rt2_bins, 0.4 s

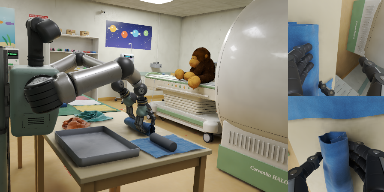R 645 97 837, 25 4 -97, -96 -12 -25, 50, tips 0 -37 145, 23 27 146, 0 31 147, -23 30 147. L 664 240 907, 71 9 -70, 70 9 71, 100, tips 0 59 145, 23 -58 147, 0 -58 146, -23 -58 146. Base. Camera 14 -1173 1233, 42 89 -15, 91 -42 5

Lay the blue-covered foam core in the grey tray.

0 128 128 128 128 128 128 183 128 128 128 128 128 128 128 128 128 128 128 128 130 129 135 128 129 128 37 128 131 128 128 125 128 128 125 128 128 124 129 128 128 128
